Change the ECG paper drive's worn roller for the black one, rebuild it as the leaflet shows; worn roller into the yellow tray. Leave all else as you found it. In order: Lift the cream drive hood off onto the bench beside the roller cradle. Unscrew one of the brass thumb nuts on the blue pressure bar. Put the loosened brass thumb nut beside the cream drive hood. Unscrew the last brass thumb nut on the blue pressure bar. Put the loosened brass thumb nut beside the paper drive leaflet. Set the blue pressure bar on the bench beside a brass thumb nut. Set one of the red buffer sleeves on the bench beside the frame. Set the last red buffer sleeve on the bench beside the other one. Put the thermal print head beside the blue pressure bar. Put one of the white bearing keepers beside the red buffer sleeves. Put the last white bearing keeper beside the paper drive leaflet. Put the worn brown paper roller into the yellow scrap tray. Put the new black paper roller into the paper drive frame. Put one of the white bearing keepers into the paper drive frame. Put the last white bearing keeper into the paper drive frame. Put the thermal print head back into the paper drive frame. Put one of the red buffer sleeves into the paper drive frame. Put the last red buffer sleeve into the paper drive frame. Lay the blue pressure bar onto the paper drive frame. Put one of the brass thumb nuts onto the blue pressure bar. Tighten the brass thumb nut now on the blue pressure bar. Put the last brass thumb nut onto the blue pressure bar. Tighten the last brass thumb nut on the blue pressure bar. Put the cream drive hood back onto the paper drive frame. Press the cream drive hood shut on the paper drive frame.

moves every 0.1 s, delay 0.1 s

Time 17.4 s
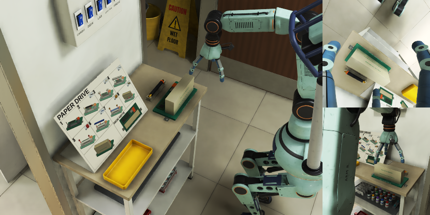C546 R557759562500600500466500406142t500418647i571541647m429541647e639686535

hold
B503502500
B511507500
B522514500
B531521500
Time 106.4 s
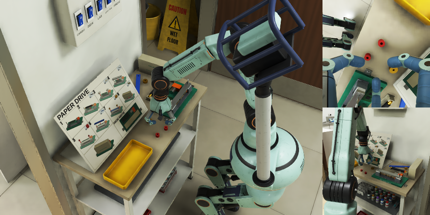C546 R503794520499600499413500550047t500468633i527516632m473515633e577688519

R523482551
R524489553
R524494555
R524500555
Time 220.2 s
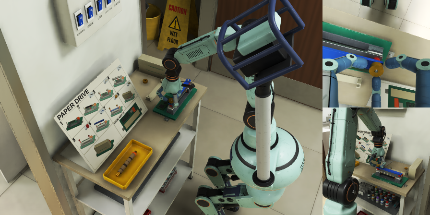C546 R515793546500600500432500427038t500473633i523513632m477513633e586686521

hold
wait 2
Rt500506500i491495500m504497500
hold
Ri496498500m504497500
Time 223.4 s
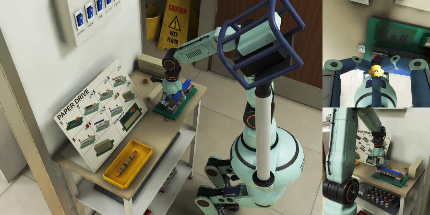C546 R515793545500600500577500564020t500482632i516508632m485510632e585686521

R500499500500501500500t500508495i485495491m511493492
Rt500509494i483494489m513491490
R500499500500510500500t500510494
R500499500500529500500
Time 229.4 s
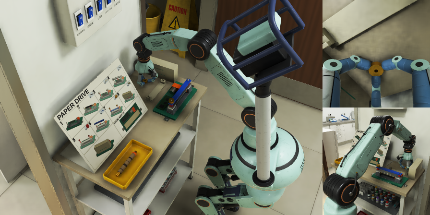C546 R482812601500600501400500495023t500480633i517510633m484509633e546718552

Rt500506495i490494493m510494492
Rt500507496i489494493m511494493
R500495500
R501487500i490495494
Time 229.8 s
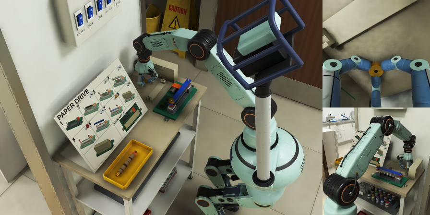C546 R482812601500600501400500495021t500481632i516509632m485509632e546718552

R504476499500497500500
R509464497500491500500
R518457494500481500500
R530456490500470500500
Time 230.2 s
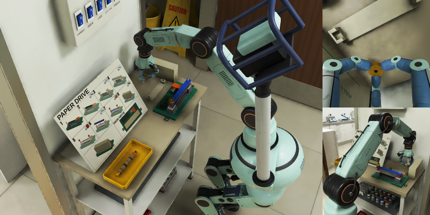C546 R484802601500600501401500488021t500481632i516509632m485509632e550713550

R539460487499461499500
R545468485499455499500
R547477485500452499500
R549482484500450499500
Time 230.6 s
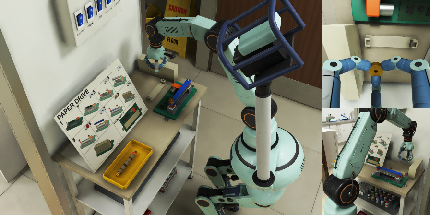C546 R499785595499600500422500438021t500481632i516509632m485509632e564699541

R548488484500451499500
R548494485500451499500
R547501485500452499500
R543509486500455499500
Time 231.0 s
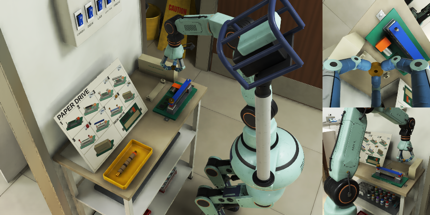C546 R521780588499600501486501401021t500481632i516509632m485509632e580689530

R534513489500465498500
R520515494500480498500
R509513497500490499500
R503507499
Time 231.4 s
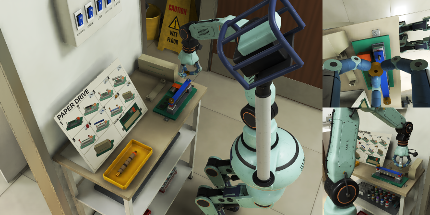C546 R535785583500600501537501407021t500481632i516509632m485509632e587686523

R501502500500499500500
hold
R500500500
hold
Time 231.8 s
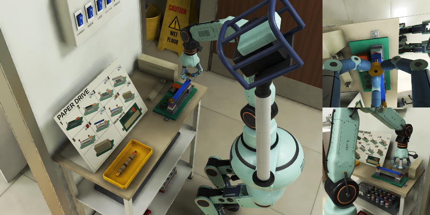C546 R536787583500600501540501408021t500481632i516509632m485509632e587686523

hold
R501501500
R501503500
R501504499
R501505499i489496494m509494494
R500507500
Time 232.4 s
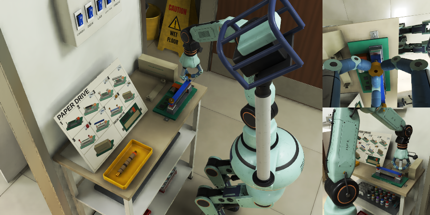C546 R537788583500600500540500408021t500481632i516509632m485509632e586686523

R500508500
R500509500
R500508500500504500500
R500505500500525500500
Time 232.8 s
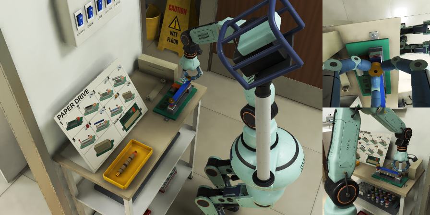C546 R537792583500600500539501408021t500481632i515509632m484508632e585686524

R500501500500546500500
R500500500500555500500
R500500500500558500500
R500500500500557500500
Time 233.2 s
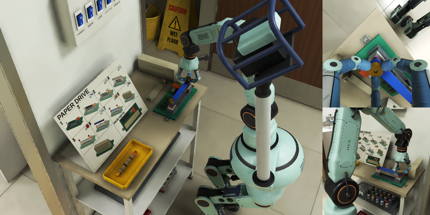C546 R536793583500600500472500404021t500481632i515509632m484508632e585686525

R500500500500558500500
R500500500500558500500
R501500500500557500500
R501500500500557500500m511495494
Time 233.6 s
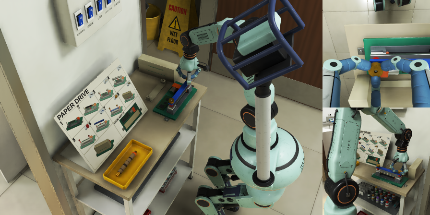C546 R536793583500600500408500461021t500481632i515509632m484508632e585686525

R501500500500558500500
R501500500500557500500
R501500500500558500500
R501500500500558500500
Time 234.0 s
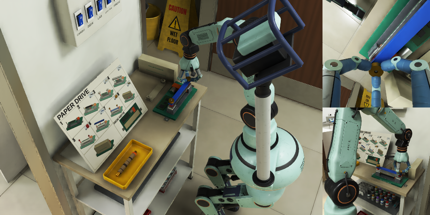C546 R536793583500600500411500545021t500482632i515509632m484509632e585686525

R501500500500558500500
R501500500500557500500
R501500500500558500500
R501500500500557500500
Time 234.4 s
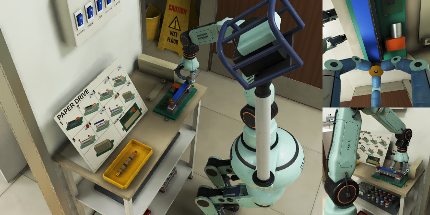C546 R536793583500600500478500598021t500482632i516509632m484509632e585686525

R501500499500558500500
R501500499500557500500
R501500499500557500500
R501500499500558500500
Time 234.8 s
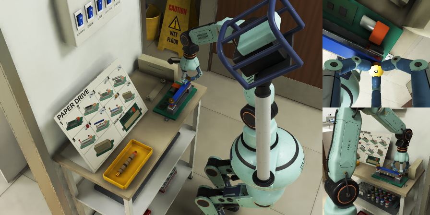C546 R536793583500600500561500579021t500482632i516509632m485509632e585686525

R501500499501559500500
R501501499501559500500
R501501499500557500500
R500500499500557500500
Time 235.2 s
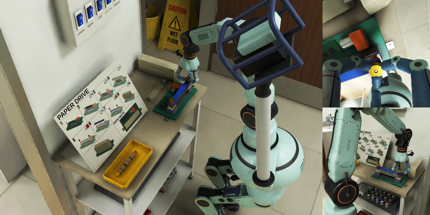C546 R536793583500600500600500503021t500481632i516509632m485509632e585686525

R500500499500554500500
R500500499500534500500
R500500500500512500500
hold
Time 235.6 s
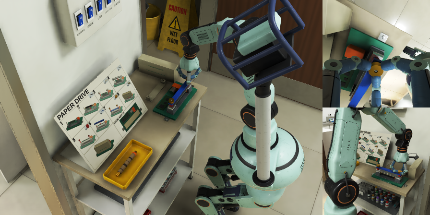C546 R536793583500600500582500443021t500481632i516509632m485509632e585686525

hold
R500500500500497500500t500505497i491497495m507495495
R500500500500492500500t500502499i497499499m503498499
R500500500500475500500t500499500i501500500m500501500
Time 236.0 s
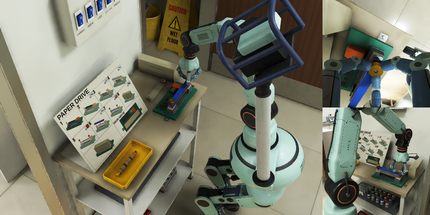C546 R536793583500600500584500446021t500481632i516509632m484509632e585686525

R500500499500457500500t500497500i503501500m498502500
R500501499500447500500t500495500i504502500m496503500
R500500500500443500500t500493500i507504500m493504500
R499500501500442500500t500495500i505503500m495503500
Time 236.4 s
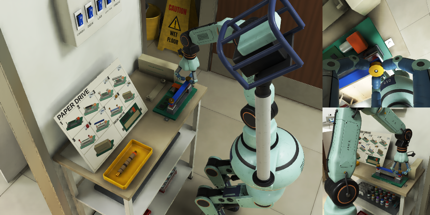C546 R536793583500600500600500509029t500476632i519511632m481511633e585686525

R500500500500443500500t500498500
R500500500500443500500
R500500500500443500500
R500500500500442500500
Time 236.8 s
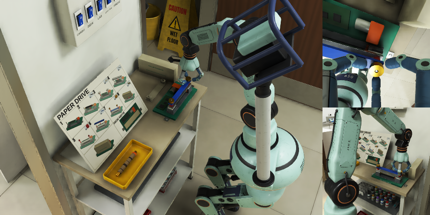C546 R536793583500600501557499582038t500473632i523513632m477513633e585686525

R500500500500442500500
R500500500499443500500
R500500500499442500500
R500500501500442500500
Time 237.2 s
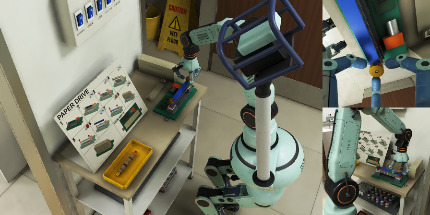C546 R536793583500600500472500596038t500473632i523513632m477513633e585686525

R500500500500443500500
R500500500500442500500
R500500500500442500500
R500500500500443500500
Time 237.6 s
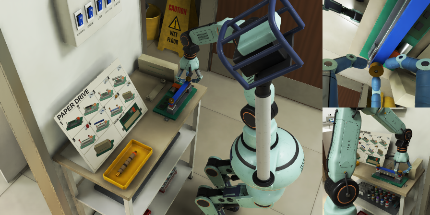C546 R536793583500600500408500540038t500473632i523513632m477513633e585686525

R500500500500443500500
R500500500500442500500
R500500500500442500500
R500500500500443500500
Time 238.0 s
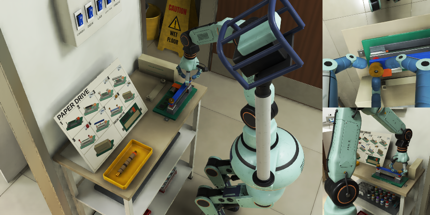C546 R536793583500600500411500455038t500473632i523513632m477513633e585686525

R500500500500442500500
R500500500501442500500
R500500500501441500500
R500500500500442500500
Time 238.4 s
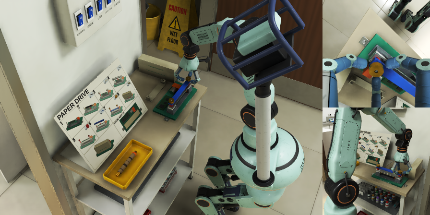C546 R536793583500600500478500403038t500473632i523513632m477513633e585686525

R500500500500446500500
R500500500500468500500
R500500500500489500500
hold
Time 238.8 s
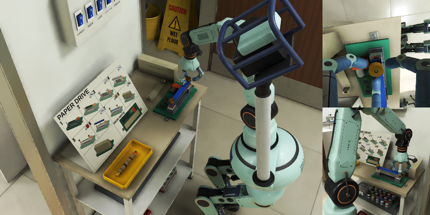C546 R536793583500600500539500408038t500473632i523513632m477513633e585686525

hold
Rt500506500i495497500m505497500
Ri491495500m509495500
Rt500505500i496498500m504498500
Rt500503500i496498500m505497500
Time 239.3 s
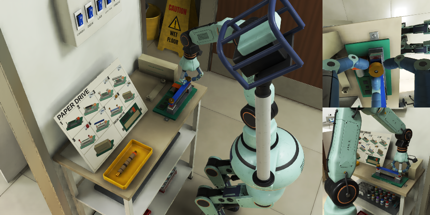C546 R536793583500600500539500408029t500478632i519511632m481511633e585686525

Ri500501500m501500500
Rt500503500
Rt500500499i497498498m503498498
Rt500503498i492495496m508495495
Rt500506496i488493493m512493492
Rt500507496i488494493m512493492
R500500500500504500500i489495493
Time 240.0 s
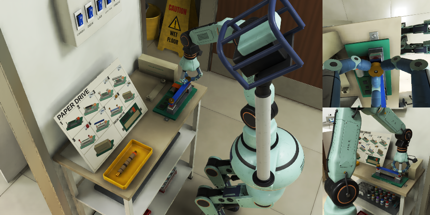C546 R536793583500600500539500408021t500481632i516508632m484509632e585686525

R500499500500524500500
R500499500500546500500
R500499500500555500500
R500499500500557500500
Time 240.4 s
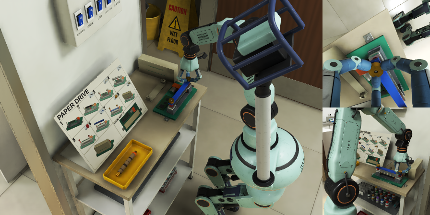C546 R536793583500600500493500400021t500481632i516508632m484509632e585686525

R500499500500558500500
R500499500500558500500
R500499500500558500500
R500499500500558500500
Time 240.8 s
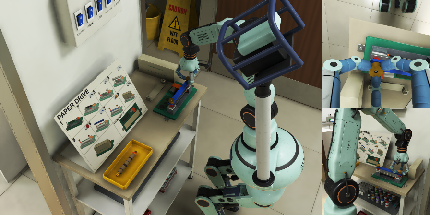C546 R536793583500600501419500441021t500481632i516508632m484509632e585686525

R500499500500558500500
R500499500500557500500
R500499500500557500500
R501499500500559500500
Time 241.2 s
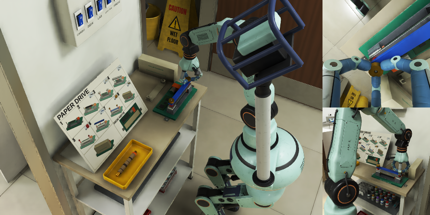C546 R536793583500600501403500525021t500481632i516508632m484509632e585686525

R501499500500558501500
R501499500500558501500
R500499500500558500500
R500499499500558500500
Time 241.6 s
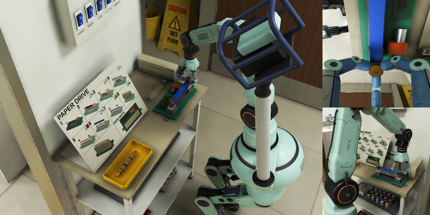C546 R536793583500600500458500591021t500481631i516508632m485509632e585686525

R501499499500558500500
R501499499500558500500
R500499499500557500500
R500499499500558500500
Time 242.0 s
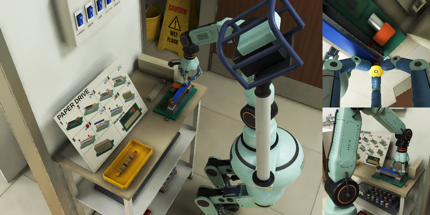C546 R536793583500600500543500590021t500481631i516508632m485509632e584686525

R500499499500559500500i488497493m511493492
R500499499501558500500
R500499499501557500500
R500499499500557500500
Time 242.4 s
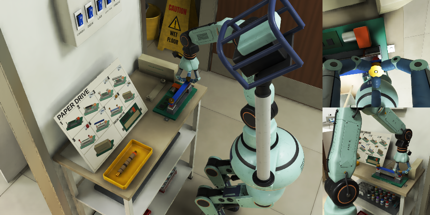C546 R536793583500600500597500523021t500481631i516509632m484509632e584687525

R500499499500557500500
R500499499500553500500
R500499499500534500500
R500499499501511500500
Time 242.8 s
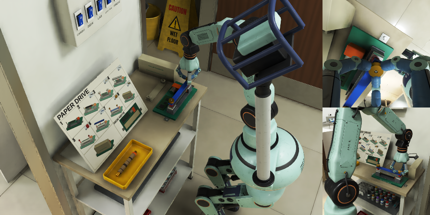C546 R536793583500600500584500446021t500481631i516509632m484508632e584686525

hold
hold
R499499500500498500500t500505497i491497495m509495494
R499499500500492500500t500502499i497499498m503498498
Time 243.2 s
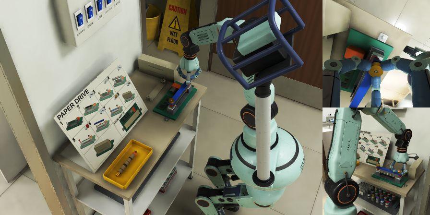C546 R536793583500600501582500443021t500481632i516509632m484508632e585686525

R500499499500474500500t500499500i501500500m499500500
R500499499500456500500t500497500i503501500m498502500
R500500500500446500500t500495500i504502500m496503500
R500500500500443500500t500493500i506504500m493505500
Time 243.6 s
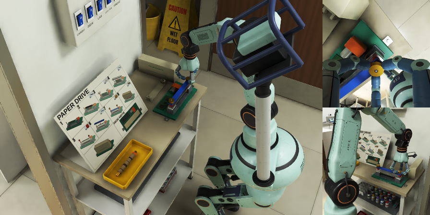C546 R536793583500600500599500486026t500479632i518510632m482510633e585686525

R500500500500442500500t500496500m495503500
R500500500500442500500i503502500
R500500500500443500500t500500501
R500500500500443500500
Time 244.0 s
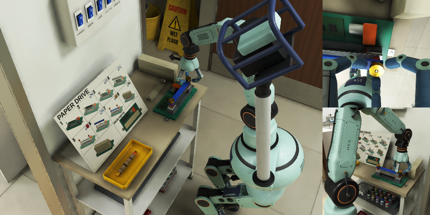C546 R536793583500600501573500568037t500474632i523513632m477513633e585686525

R500500500500442500500
R500500500500442500500
R500500500500442499500
R500500500500442499500
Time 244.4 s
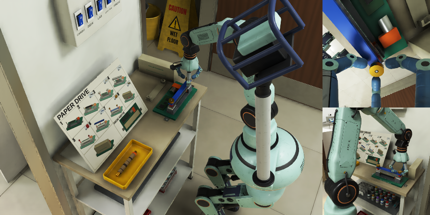C546 R536793583500600501495499600038t500474633i523513632m477513633e585686525

R500500500500442500500
R500500500500442500500
R500500500500443500500
R500500500500443500500
